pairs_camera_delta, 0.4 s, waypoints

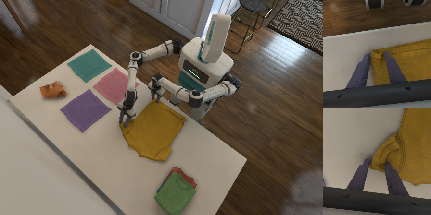R -274 118 1400, -30 74 61, 78 55 -29, 40. L -47 -61 1525, -8 51 86, 78 57 -26, 38. Base. Camera 2128, 9 -47 -88

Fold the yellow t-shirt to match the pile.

R: position x=+0 y=+2 z=+1 grip=-5 | L: position x=+1 y=+1 z=+3 rotation rx=-0.4 ry=-0.2 rz=+0.1 grip=-4 | base forward=+0 left=+0 turn_left=+0.0
